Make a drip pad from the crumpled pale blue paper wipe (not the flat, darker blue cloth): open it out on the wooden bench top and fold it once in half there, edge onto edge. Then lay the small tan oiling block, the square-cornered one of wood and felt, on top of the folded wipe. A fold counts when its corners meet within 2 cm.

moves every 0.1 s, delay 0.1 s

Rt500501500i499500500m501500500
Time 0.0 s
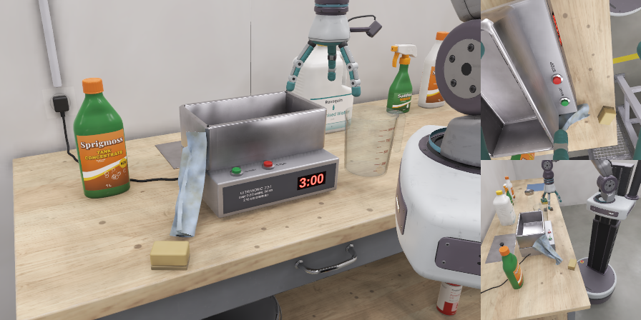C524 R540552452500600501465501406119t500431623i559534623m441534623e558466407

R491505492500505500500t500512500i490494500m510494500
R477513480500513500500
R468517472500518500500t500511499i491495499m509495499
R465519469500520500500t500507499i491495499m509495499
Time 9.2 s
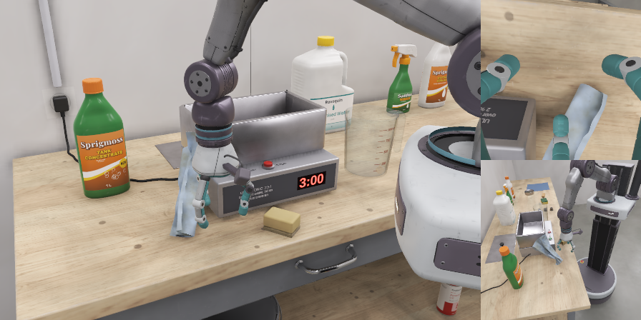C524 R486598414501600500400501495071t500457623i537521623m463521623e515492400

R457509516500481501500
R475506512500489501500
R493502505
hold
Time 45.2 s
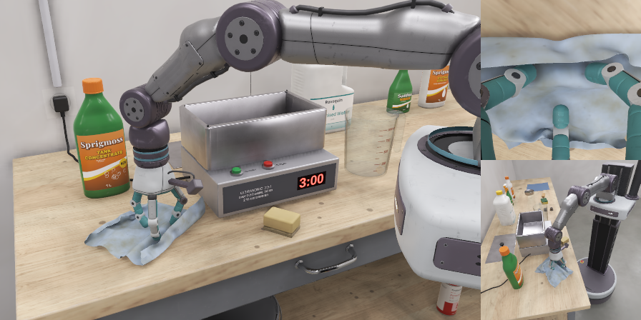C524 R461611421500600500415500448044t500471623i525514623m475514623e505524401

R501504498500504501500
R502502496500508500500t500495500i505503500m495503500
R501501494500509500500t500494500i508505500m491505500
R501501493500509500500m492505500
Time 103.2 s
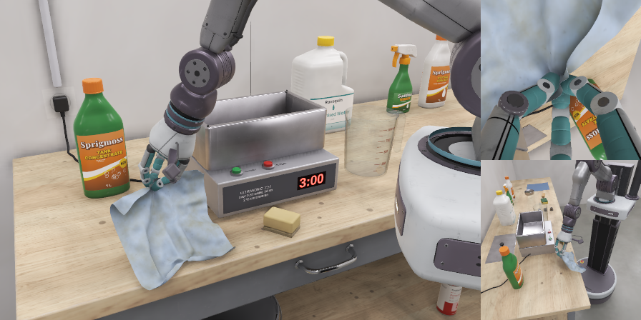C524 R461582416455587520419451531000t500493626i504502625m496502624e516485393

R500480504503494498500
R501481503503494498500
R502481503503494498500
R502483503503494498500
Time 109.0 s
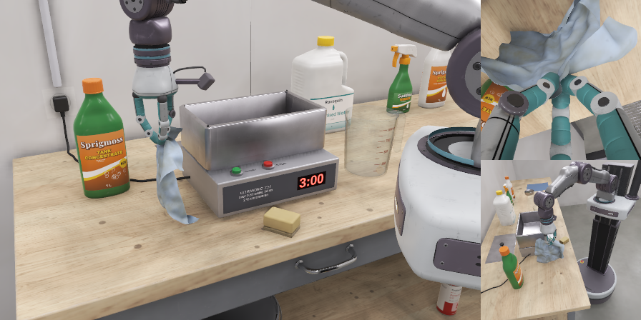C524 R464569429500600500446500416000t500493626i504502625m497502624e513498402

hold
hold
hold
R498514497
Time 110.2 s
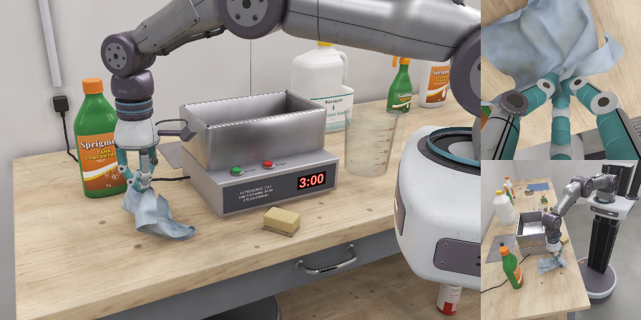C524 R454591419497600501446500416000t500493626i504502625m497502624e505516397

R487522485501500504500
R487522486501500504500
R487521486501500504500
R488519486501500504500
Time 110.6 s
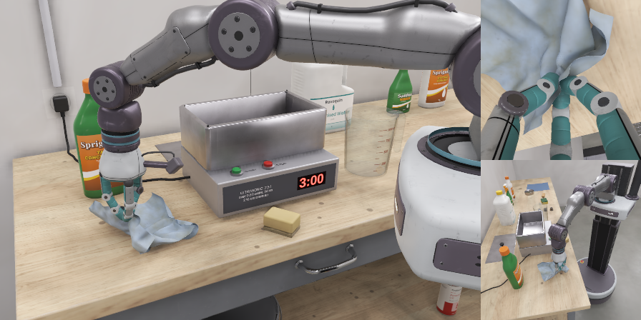C524 R447601412492600503446498416000t500493626i504502625m497502624e502525393

R488516487501500504500
R488514487501500505500
R490512488501500505500t500524485i476486480
R494507492t500516490i484491487m515491488
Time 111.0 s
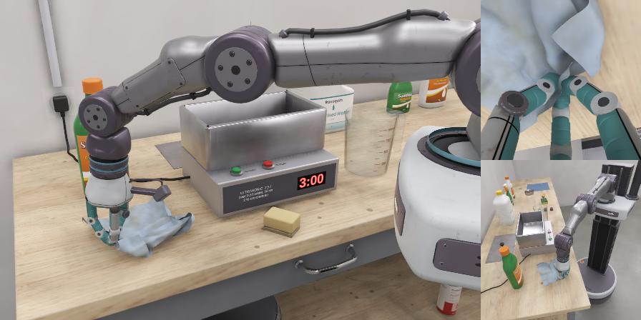C524 R442608407487599504446496416000t500493626i504502625m497502624e501531390

Rt500500496i501500496m499501496
Rt500488497i512507498m487508499
Rt500486498i514508499m485509500
Rt500487499i513508501m486508501
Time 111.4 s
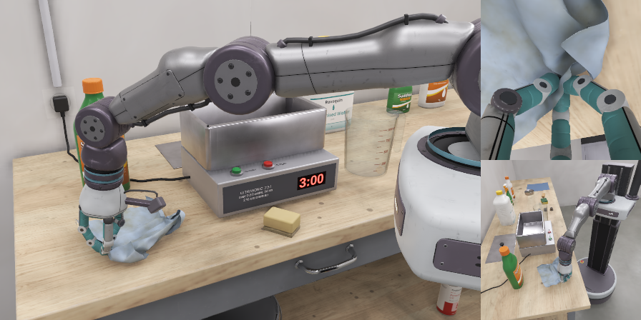C524 R440610405484599504446495416009t500487623i509505622m491505622e501534389

Rt500495500i507504501m493504501
Rm498501500
hold
hold
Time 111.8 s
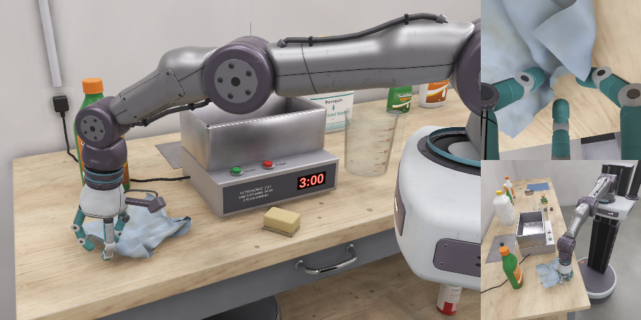C524 R440610405484599504446495416029t500479623i518511623m482511623e501534389

hold
hold
hold
R502498500
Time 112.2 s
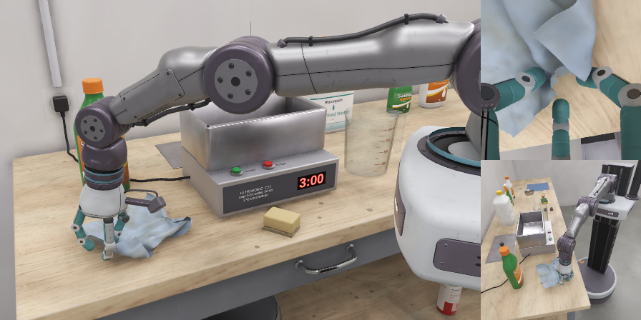C524 R440610405484599504446495416029t500479623i518511623m482511623e501534389

hold
hold
hold
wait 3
R501483501t500488500i510506500m489506500
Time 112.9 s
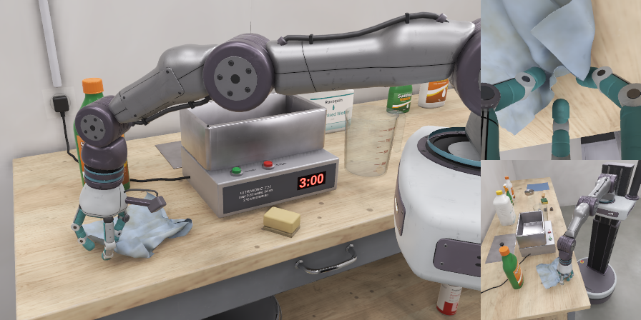C524 R440609405485599504446495416029t500479623i518511623m482511623e501533389

R502467501t500484500i514508500m486508500
R507462503499504499500i512507500m488507500
R515464505498510497500
R526471510496520495500t500498500
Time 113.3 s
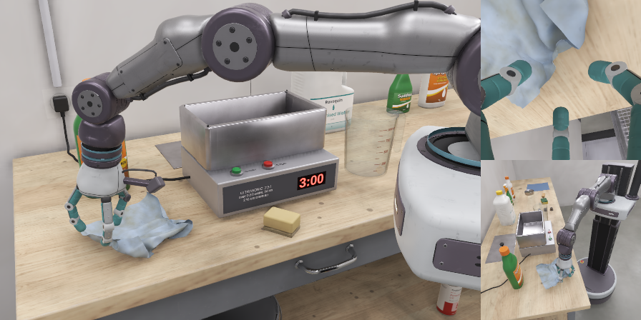C524 R442597406486599504443495418057t500464623i530517623m470517623e502517389

R536479514495528493500
R541484516495532492500
R540486515496531492500
R525491509497519494500
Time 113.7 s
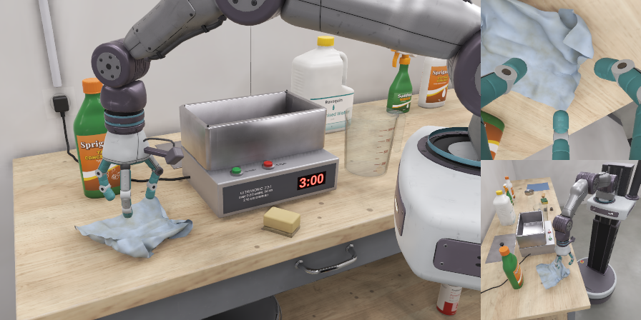C524 R457588411496600501414498448060t500463623i532518623m468518623e507502394

R510497503499507497500
R502500501
hold
R502501501500501500500t500494500i505503500m495503500
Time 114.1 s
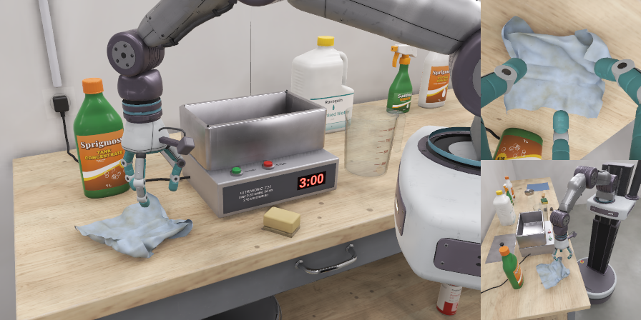C524 R461587412500600500409500459060t500463623i532518623m468518623e508502394

R504512505500507500500t500493500i506504500m494504500
R505524509500513500500
R505529510500516500500
R505528509500515500500
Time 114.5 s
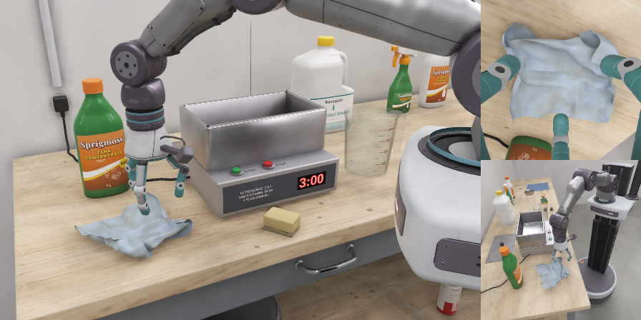C524 R462592414501600500405501468071t500457623i536521623m464521623e507505396

R505517506500510501500
hold
hold
R501499500
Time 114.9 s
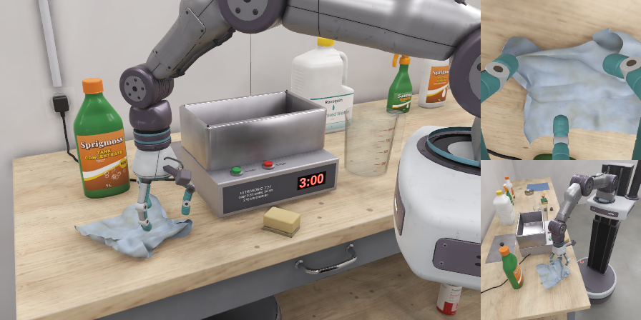C524 R463600417500600500401500483073t500456623i538522623m463522623e506510398

hold
hold
R500507502500495500500t500496500i504502500m496502500
R499515502500491500500
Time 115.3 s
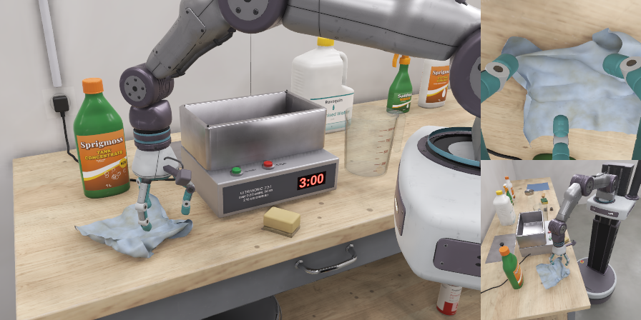C524 R463601417500600500402500480075t500456623i538522623m462522623e506511398

R499518501500493500500
R500517501
R501514501
R502512500
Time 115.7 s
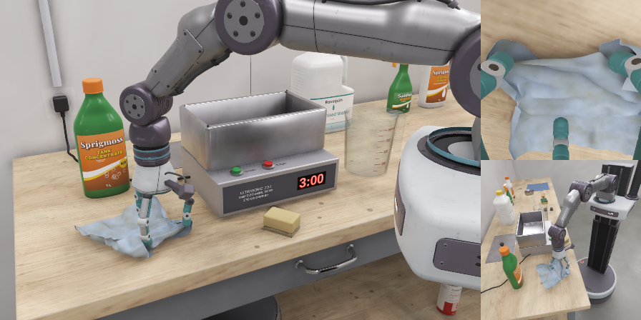C524 R462609417500600500403500474081t500453623i541524623m459524623e505518399

R502510500
R501508501
R501505501
R501504500t500495500i504502500m496502500
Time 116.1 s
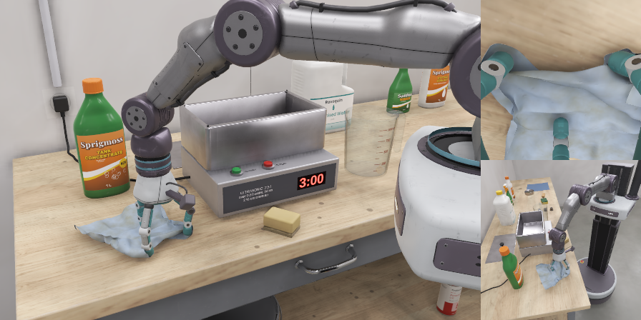C524 R462612417500600500403500474081t500453623i541524623m459524623e505521399

R503502499
R504502497t500495500i505503500m494503500
R505501497t500495500i508505500m492505500
R505501497t500497500
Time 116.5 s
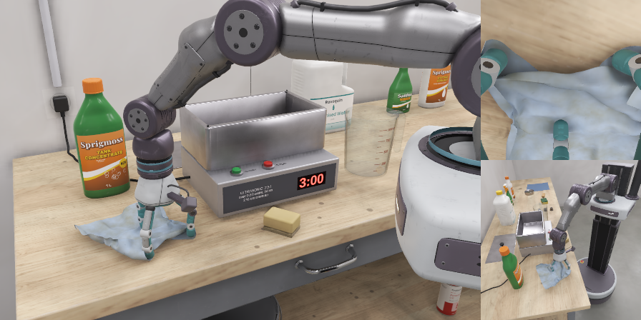C524 R463612416500600500403500474090t500448623i544525623m455526623e505521399

R505501497t500493500i511506499m489506499
R505501496t500496500m493504499
R505501496t500491500i511507498m489507498
R505500497t500493499i506504499m493504499
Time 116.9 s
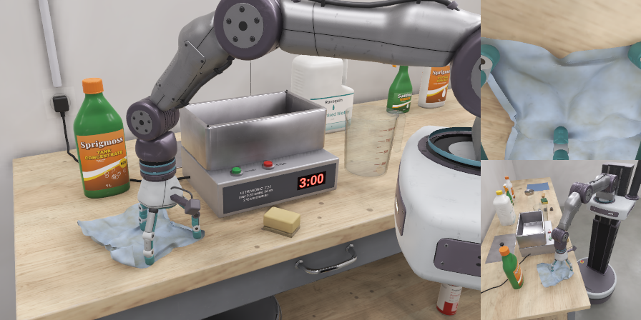C524 R465613414500600500403500474112t500441623i556532622m444532622e505518398

R505500497t500488499i506503500m489506498
R505500498t500489498i501500501
R504500499
R502497500t500497499i498499501m499501500
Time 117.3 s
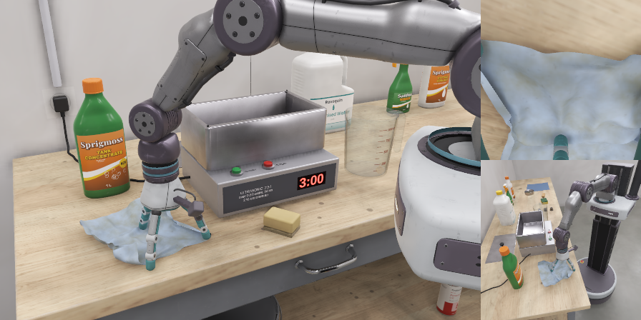C524 R466613413500600500403500474119t500428622i561535622m434538621e505517397

R501486500t500502501m505497502
R501474501t500504502m507496503
R501468501m506496502
R502470500
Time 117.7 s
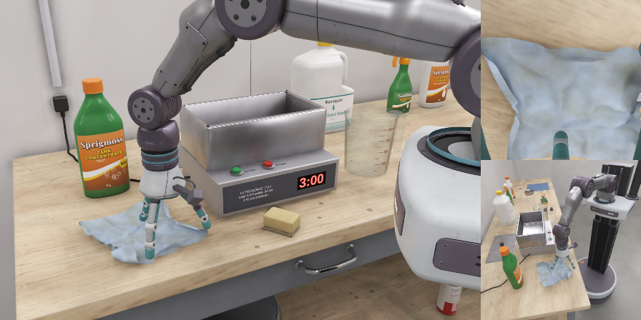C524 R466604413500600500403500474119t500431623i560535623m441534625e506509397

R501481500
hold
R501499501
hold
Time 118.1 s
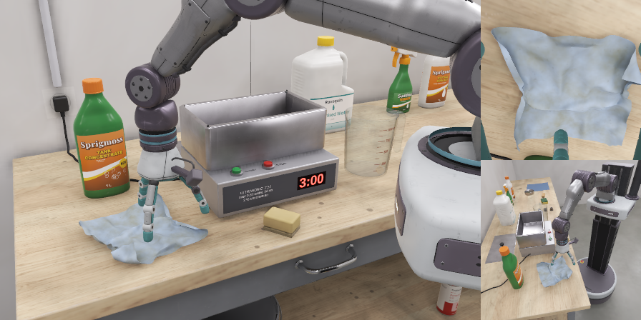C524 R466599413500600500403500474119t500431624i560535623m440534623e507506396

Rt500505499i494497500m505497500
R500501501500500501500t500512499i489494500m511494500
R498502500501499502500i490494500m510494500
R498502500501499503500t500510500i490494500m510494500
R498502500501499503500t500507500i490494500m510494500
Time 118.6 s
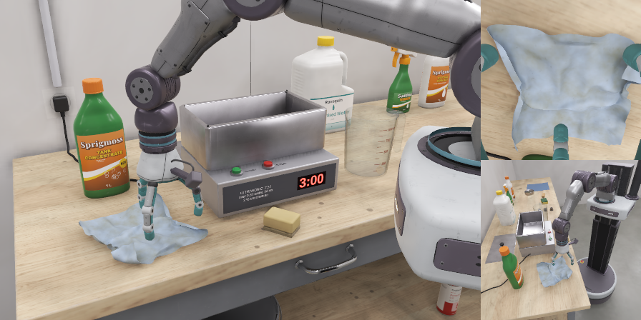C524 R465600413498600501404499473101t500443623i550529623m451528623e507506396

R498502500501499503500t500506500i490494500m510494500
R498503500501499503500t500505500i490494500m510494500
R498502500501499503500t500505500i490494500m510494500
R498502500501499503500t500507500i490494500m510494500
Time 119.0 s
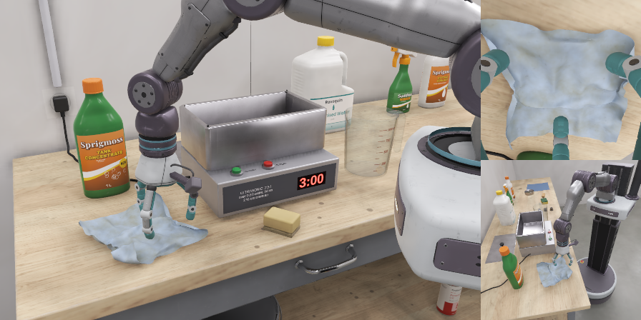C524 R463601413494600503404495472076t500451623i537521623m464521623e507506396

R498502501501499504500t500508500i491495500m509495500
R498502501501499504500t500509500i495497500m505497500
R498502500501498503500t500509500i496498500m503498500
R497502500501498503500t500501500m502499499
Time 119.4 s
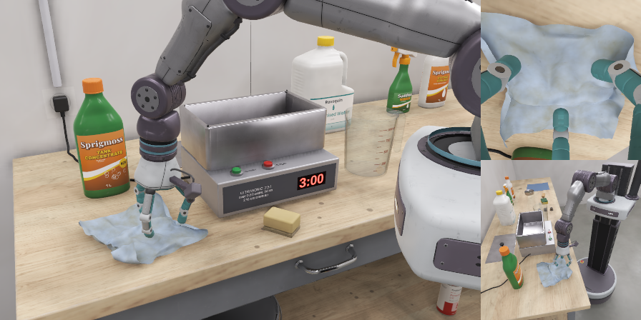C524 R462602413489599505405491470057t500461623i529517623m471517623e507506395

R498503500501499503500t500508498i487493496m513493496
R498503500501499503500t500505500i499500500m501500500
R500507501
R501512501t500502501
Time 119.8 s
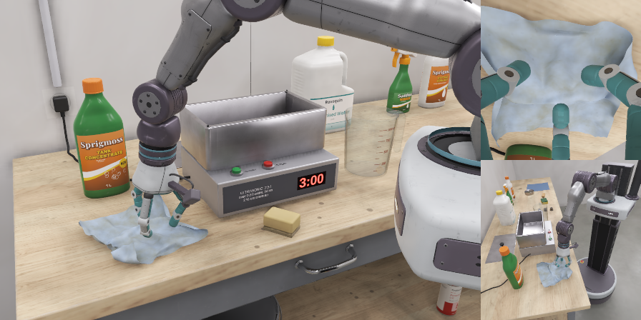C524 R460604413485599506406488468044t500467622i523513622m477513622e506506395

R501513501
R501512500
R502510500
R502508501
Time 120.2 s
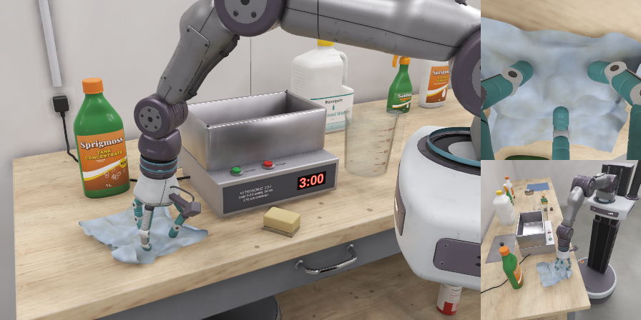C524 R460610413485599506406488468049t500468623i527516623m473516623e505511396

R501506501
R501503500t500495500i505503500m496503500
R499501500499500499500
R496501499499500498500t500493500i505503500m495503500
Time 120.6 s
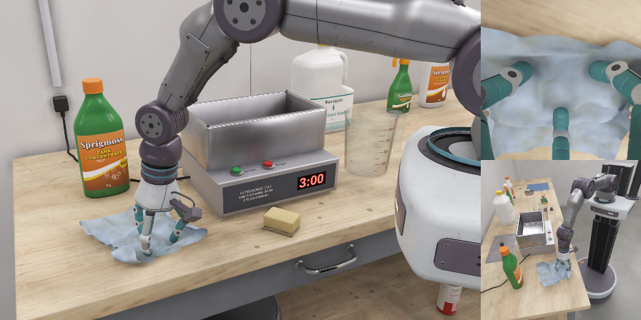C524 R460612413486599506406489468055t500467623i530517623m470517623e505513396

R495501499499500498500t500490500i506503500m494503500
R495501499499500498500t500491500
R495501498499500498500t500487500i507504500m493504500
R496501498t500489500
